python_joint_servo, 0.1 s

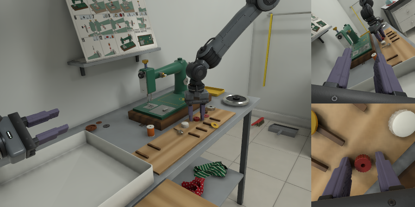R joints -23 34 -41 88 -12 -48 104, 123 -238 22, 0 0 -100, 69 72 0, 40. L joints 2 51 -85 50 62 93 -156, 153 328 225, 1 -100 0, -72 -1 -69, 38. Torso joints 690. Base. Camera -373 507 449, 66 -66 -36, -73 -68 -7
right.servo_j([-0.393, 0.589, -0.708, 1.529, -0.218, -0.832, 1.809])
right.gripper.move(0.040)
left.servo_j([0.034, 0.894, -1.477, 0.867, 1.080, 1.626, -2.717])
left.gripper.move(0.038)
torso.move(0.690)
base.move(0.000, 0.000, 0.000)

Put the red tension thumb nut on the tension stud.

right.gripper.move(0.034)
